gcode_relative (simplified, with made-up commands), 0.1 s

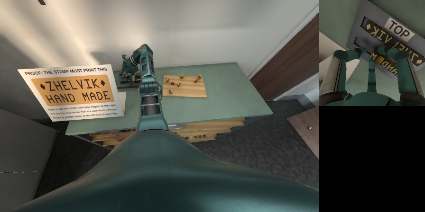R 656 151 44, -1 32 -95, -1 -95 -32, 32, tips 0 -24 153, 21 12 152, -21 12 153. Base. Camera 97 -7 599, 50 -5 -86, -11 -99 0

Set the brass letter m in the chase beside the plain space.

G91 G1 X0.0 Y0.0 Z8.0 A0.0 B0.0 C0.0 S32.7
